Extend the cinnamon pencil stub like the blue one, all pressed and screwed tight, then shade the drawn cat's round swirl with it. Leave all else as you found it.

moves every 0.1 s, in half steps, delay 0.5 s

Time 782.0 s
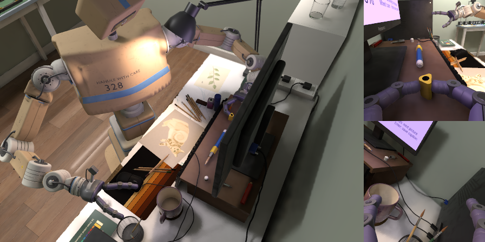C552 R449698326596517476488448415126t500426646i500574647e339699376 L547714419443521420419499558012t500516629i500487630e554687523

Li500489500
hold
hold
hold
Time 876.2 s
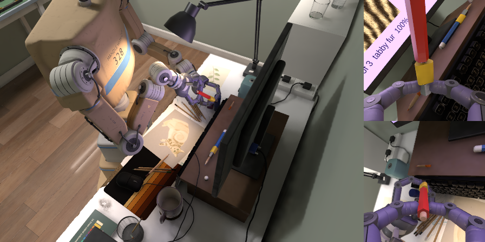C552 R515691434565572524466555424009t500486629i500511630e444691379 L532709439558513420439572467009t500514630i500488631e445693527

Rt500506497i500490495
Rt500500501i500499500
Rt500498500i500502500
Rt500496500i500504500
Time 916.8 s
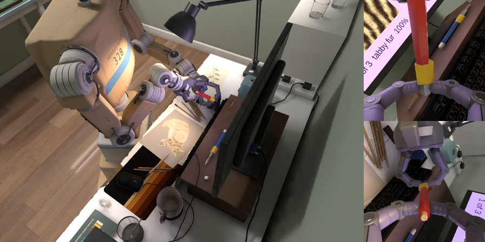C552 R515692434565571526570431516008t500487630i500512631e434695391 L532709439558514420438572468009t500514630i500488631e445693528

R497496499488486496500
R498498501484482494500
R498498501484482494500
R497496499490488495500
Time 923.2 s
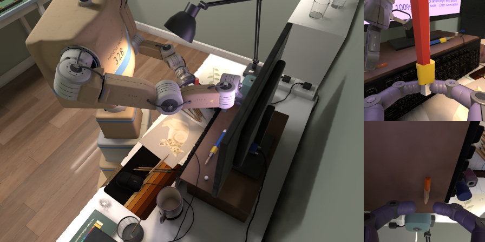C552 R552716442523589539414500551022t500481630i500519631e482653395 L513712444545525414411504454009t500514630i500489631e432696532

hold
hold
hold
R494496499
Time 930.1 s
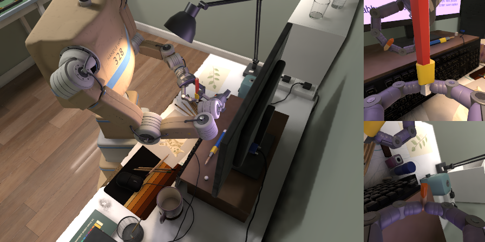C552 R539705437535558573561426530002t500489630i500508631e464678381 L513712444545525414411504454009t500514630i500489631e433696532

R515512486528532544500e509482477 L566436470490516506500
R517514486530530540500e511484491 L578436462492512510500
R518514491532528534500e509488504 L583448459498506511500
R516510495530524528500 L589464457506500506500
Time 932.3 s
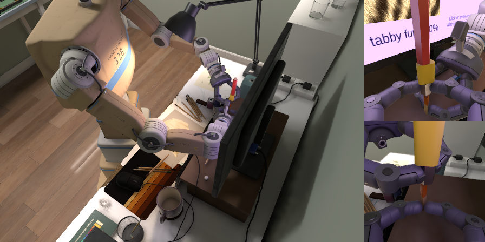C552 R546712429536544583592499461002t500489631i500508631e469671370 L547697427537527411408501462009t500514630i500489631e472675517

R497500502 L496506505501500497500
L498506504
L497506502499500498500
L497506502
L497506502
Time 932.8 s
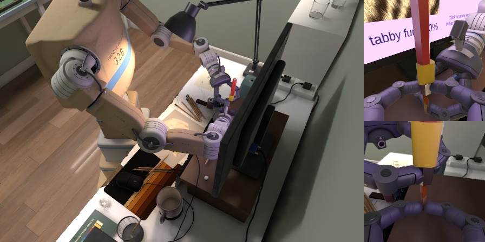C552 R546713429536544583592499461002t500489631i500508631e469671370 L546698427537527411408502462009t500514630i500489631e472676517

L497506502
L497506502
L496506500
L496506500
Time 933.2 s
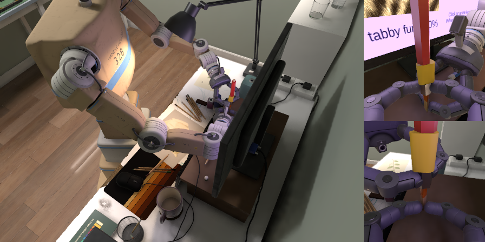C552 R546713429536544583592499461002t500489631i500508631e469671370 L546700427537526411408503462009t500514630i500489631e472676517

L497506502
L497506502
L497506502
L497506502
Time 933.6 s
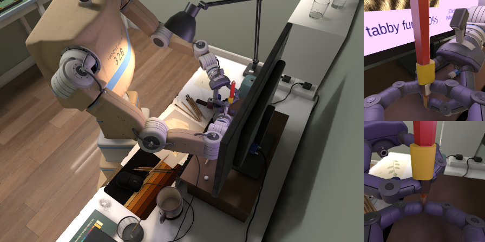C552 R546713429536544583592499461002t500489631i500508631e469671370 L546702427537526411408503462009t500514630i500489631e472676517

L497504502
hold
hold
Rt500502498i500497498
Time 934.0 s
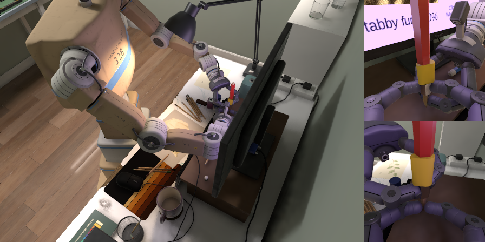C552 R546713429536544583592499461002t500489631i500508631e469671370 L546704427537526411408503462009t500514630i500489631e472676516

Rt500501499i500499499
Rt500499500i500501500
Rt500496500i500503500
Rt500494500i500506500
Ri500508500 Lt500477483i500533468
Ri500506500
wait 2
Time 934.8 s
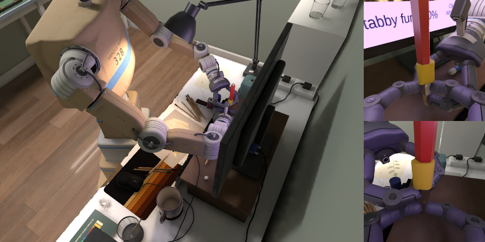C552 R546713429536544583592499461003t500489630i500508631e469671370 L546705427537526411408503462009t500514630i500489631e472675516

hold
hold
Rt500501500
hold
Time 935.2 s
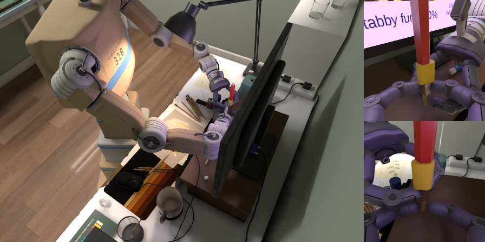C552 R546713429536544583592499461015t500483630i500515631e469671370 L546705427537526411408503462009t500514630i500489631e472675516

hold
R491494494t500495500i500505500
R489488486
R485484476
R484482472498502501500
R491486468490512499500
R496490464480522499500
R496492460477530498500
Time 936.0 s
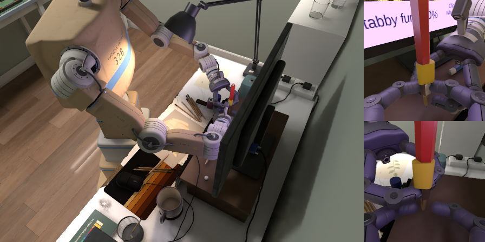C552 R546713428536544582592499461021t500481630i500519631e469671370 L546705427537526411408503462009t500514630i500489631e472675516

R490490454476538496500
R479490452479542492500
R470486453484546489500
R456482450489550486500
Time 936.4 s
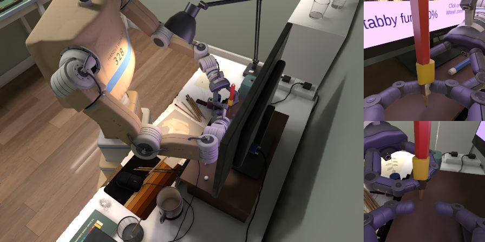C552 R544710421540548578590497456026t500478630i500521631e464674366 L546705427537526411408503462009t500514630i500489631e472675516

R444480450495552484500
R437478450501548483500
R432478449504546483500
R427480445508544483500
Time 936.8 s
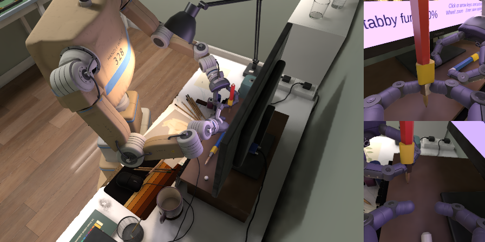C552 R542709411560557556574485435026t500478630i500521631e451683364 L546705427537526411407503462009t500514630i500489631e472675516

R419482436513544482500
R415486423514540481500
R416492413518532484500
R427500404522524486500
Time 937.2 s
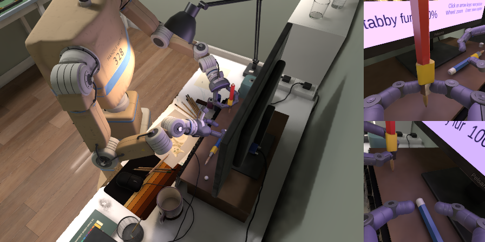C552 R531706399581551529545477414026t500478630i500521631e426693367 L546705427537526411407503462009t500514630i500489631e472675516

R442508397526518488500
R465518394526520493500
R483526395527528497500
R501522423519530500500
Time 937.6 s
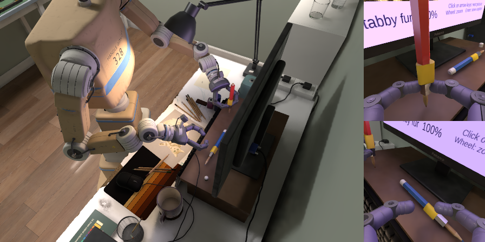C552 R515703384591540509517483403026t500478630i500521631e399694377 L546705427537526411407503462009t500514630i500489631e473675516

R509514454513528501500
R509506480506518501500
hold
hold
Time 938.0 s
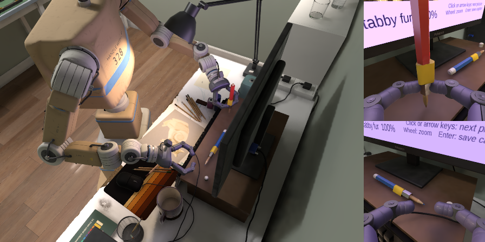C552 R505705362594533501501501400026t500478630i500521631e383686369 L546705427537526411408503462009t500514630i500489631e473675516

hold
R498496501500500500500
R501498502
R521508499500498507500
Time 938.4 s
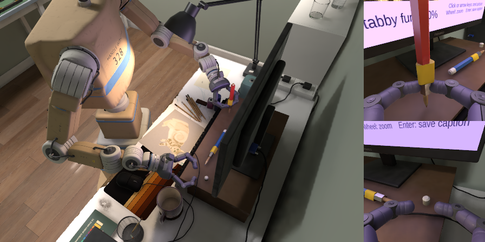C552 R506709353593534489485509402026t500478630i500521631e385688372 L546705427537526411408503462009t500514630i500489631e473675516

R540520496500494512500
R542524495500494512500
R528520496
R517516501
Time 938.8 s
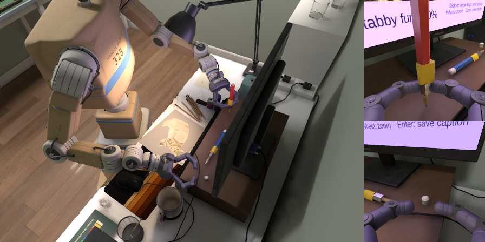C552 R506709352593534489485509402026t500478630i500521631e385688373 L546705427537526411408503462009t500514630i500489631e473675516

R511512502
R504508502
hold
hold
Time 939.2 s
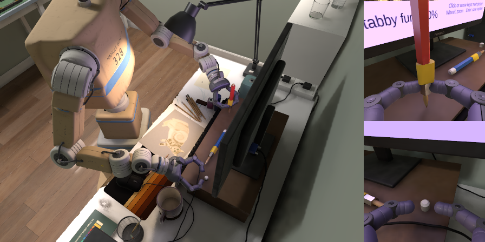C552 R514713351591540492487509401026t500478630i500521631e393690368 L546705427537526411408503462009t500514630i500489631e473675516

hold
hold
hold
R500496500
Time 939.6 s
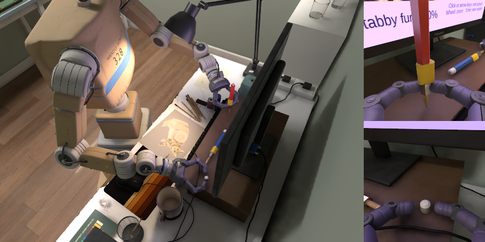C552 R516716351591541492487508401026t500478630i500521631e396691368 L546705427537526411408503462009t500514630i500489631e473675516

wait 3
Rt500506500i500494500
hold
Ri500494500
Rt500503500i500494500
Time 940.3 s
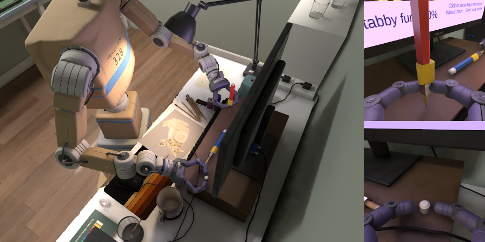C552 R516716351591541492487509401026t500478630i500521631e396691368 L546705427537526411408503462009t500514630i500489631e473675516

Ri500494500
Rt500503500i500494500
Rt500499499i500498498
Rt500501498i500496497
Rt500504497i500493495
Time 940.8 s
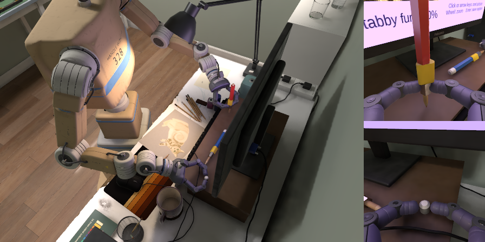C552 R516716351591541492487508401015t500484630i500515631e396691368 L546705427537526411408503462009t500514630i500489631e473675516

Rt500505497
Rt500506497i500492496
Rt500505498
hold
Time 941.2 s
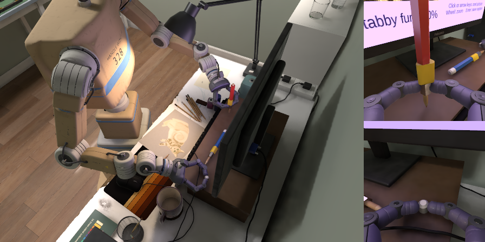C552 R516716351591541492487508401011t500484630i500512631e396691368 L546705427537526411408503462009t500514630i500489631e473675516

hold
R498492504
R496484505
R495468510500494500500
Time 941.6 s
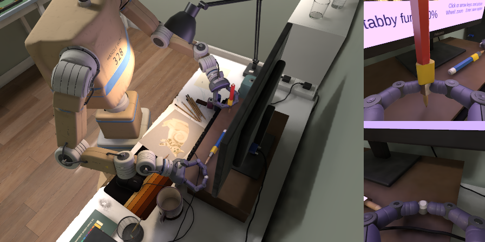C552 R516716351591541492487508401009t500485629i500511630e396691368 L546705427537526411408503462009t500514630i500489631e473675516

R496452519500488500500
R511432540497482499500
R529422564496476498500
R543424579496474498500
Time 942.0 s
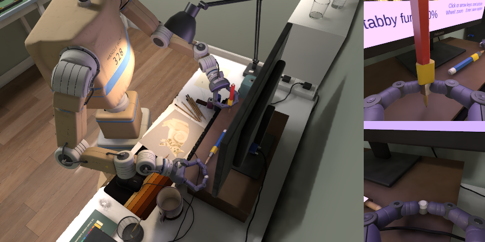C552 R516715351591540492487509401009t500486630i500511631e396691368 L546705427537526411408503462009t500514630i500489631e473675516

R549432585497474499500
R552440588497478499500
R549446592497482499500
R547448600497484499500
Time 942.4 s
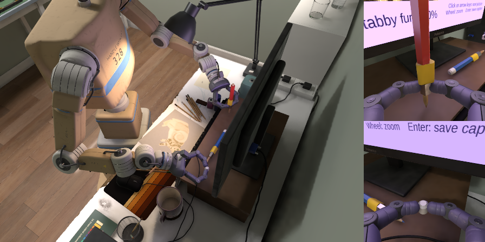C552 R517705357592540500497507400009t500486630i500511631e396690363 L546705427537526411408503462009t500514630i500489631e473675516

R543450601499486498500
R538452604498488497500
R535454606498490497500
R531454608498490497500
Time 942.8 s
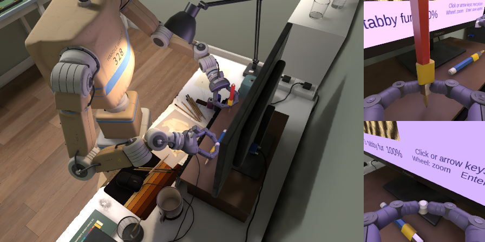C552 R528692375591540514513505401009t500486630i500511631e411689356 L546705427537526411408503462009t500514630i500489631e473675516

R527454606498490497500
R527450609497492495500
R525450605497492495500e560484545
R517456586498494497500
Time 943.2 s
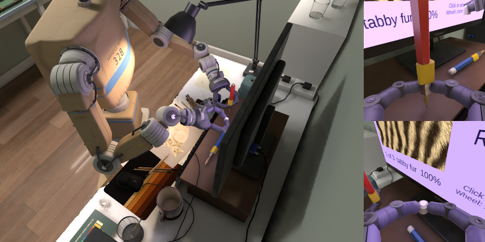C552 R537682396590539521522503403009t500486630i500511631e429691362 L546705427537526411408503462009t500514630i500489631e473675516

R512466559498496497500
R504480533
hold
Lt500477482i500533469
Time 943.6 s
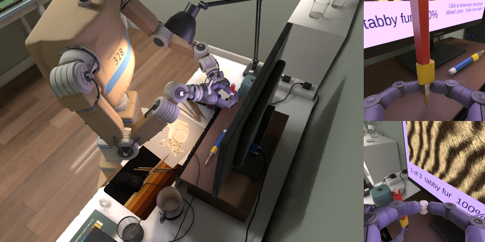C552 R543673418589537526528501404009t500486630i500511631e442691375 L546705427537526411408503462009t500514630i500489631e472675516

hold
hold
hold
R498500501
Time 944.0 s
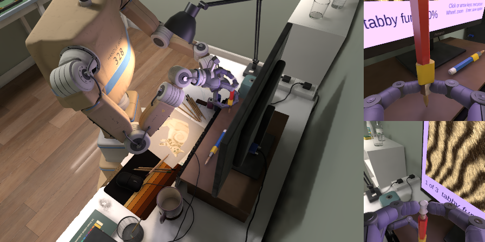C552 R546667429589536528530499405009t500486630i500511631e452687378 L546705427537526411408503462009t500514630i500489631e472675516

R498504501
R497508499
R497510499
R497508499
R498506501
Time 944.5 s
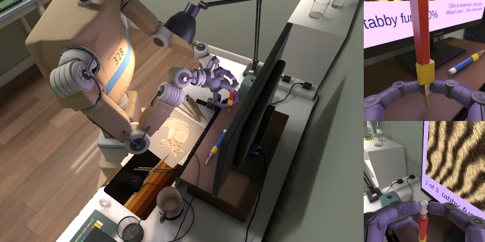C552 R546667429589536528530499405009t500486630i500511631e452687378 L546705427537526411408503462009t500514630i500489631e472675516

R498506501
R498504501
R497504502
R497504502
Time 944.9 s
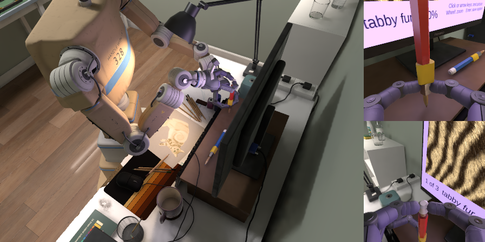C552 R546670429589536528530499405009t500486630i500511631e451687377 L546705427537526411408503462009t500514630i500489631e472675516

R498504501
R498504501
hold
R498502501
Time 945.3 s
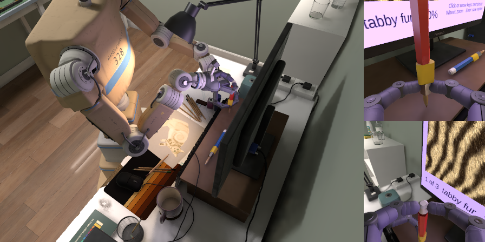C552 R546671429589536528530499405009t500486630i500511631e450687376 L546705427537526411408503462009t500514630i500489631e472675516

R498498501 L498496501
hold
hold
hold
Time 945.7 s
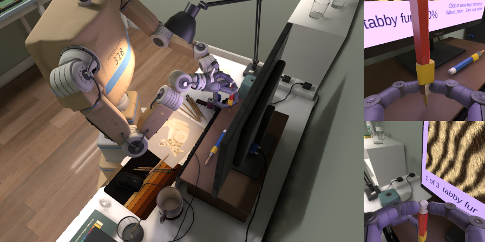C552 R546672429589536528530499405009t500486630i500511631e450687376 L546705427537526411408503462009t500514630i500489631e472675516

hold
hold
Rt500503498i500494497
Rt500501500i500499500
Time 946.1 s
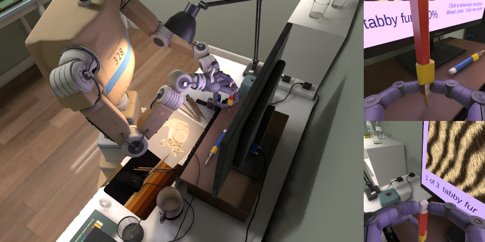C552 R546672429589536528530499405009t500486630i500511631e450687376 L547705427537526411408503462009t500514630i500489631e473675516

Rt500498500i500502500
Rt500496500i500504500
Rt500495500i500505500
Rt500497500i500505500
Rt500499500
Rt500501500
hold
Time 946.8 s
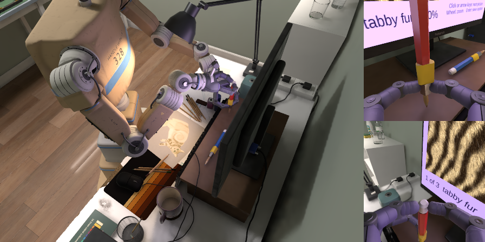C552 R546672429589536528530499405012t500484630i500512631e450687376 L547705427537526411408503462009t500514630i500489631e473675516

hold
R497494502
R497486502
R498480501
R498478501
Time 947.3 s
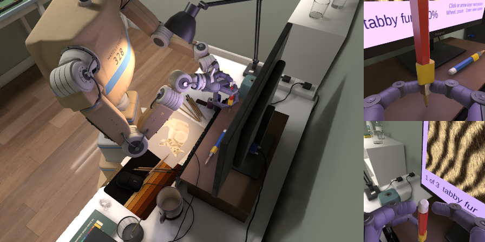C552 R546672429589536528530499405020t500481630i500518631e450687376 L547705427537526411408503462009t500514630i500489631e473675516

R497480502
hold
R498494501
hold
hold
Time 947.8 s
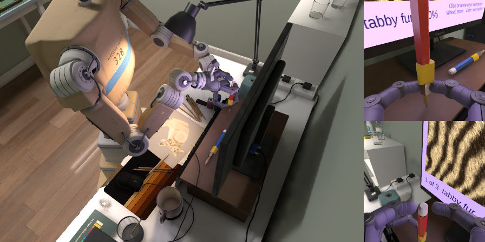C552 R546670429589536528530499405020t500482630i500518631e450687377 L547705427537526411408503462009t500514630i500489631e473675516

R495498508
R495498515
R496498519
R496498517
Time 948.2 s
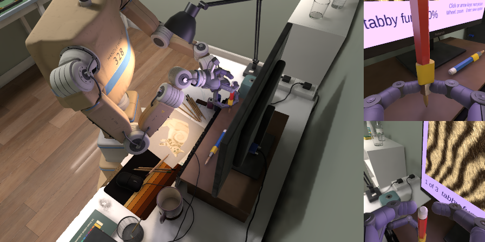C552 R546668429589536528530499405020t500482630i500518631e451687378 L547705427537526411408503462009t500514630i500489631e473675516

R496498517
R495500518
R496502512
R497504507
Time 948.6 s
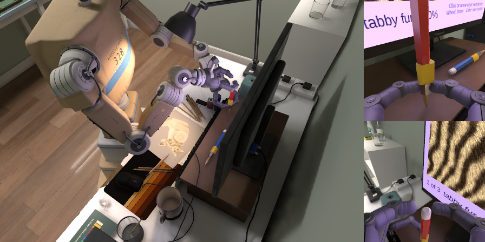C552 R546668431589536528530499405020t500482630i500518631e452687378 L547705427537526411408503462009t500514630i500489631e473675516

R497506502
R497506502
R497506502
R497508502 L497498502
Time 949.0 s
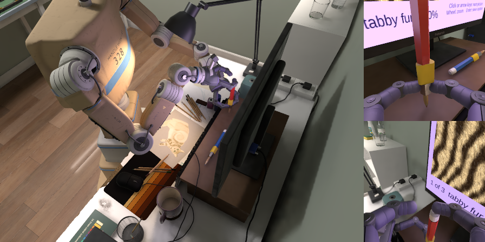C552 R545669434589536528530499405020t500482630i500518631e454685376 L547705427537526411408503462009t500514630i500489631e473675516

R497512502
R498514501
R498516501i500502501e497502495
R498518501i500502502e495502496
